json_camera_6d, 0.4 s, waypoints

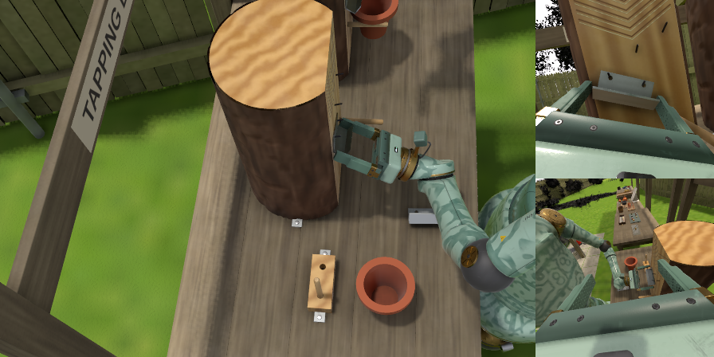R 233 -408 1144, -4 100 -9, -99 -3 12, 110. L 155 -79 1350, -93 -36 -7, 17 -61 77, 110. Base. Camera 1384, -14 -46 -88
{"right": {"position": [0.233, -0.408, 1.144], "rotation": [-0.119, -0.091, -0.989, -0.992, -0.028, 0.122], "gripper": 0.110}, "left": {"position": [0.155, -0.079, 1.350], "rotation": [0.319, -0.706, -0.632, 0.173, -0.613, 0.771], "gripper": 0.110}, "base": [0.000, 0.000, 0.000]}

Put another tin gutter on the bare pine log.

{"right": {"position": [0.233, -0.408, 1.144], "rotation": [-0.118, -0.090, -0.989, -0.992, -0.028, 0.121], "gripper": 0.110}, "left": {"position": [0.204, -0.058, 1.356], "rotation": [0.255, -0.754, -0.605, 0.204, -0.570, 0.796], "gripper": 0.110}, "base": [0.000, 0.000, 0.000]}
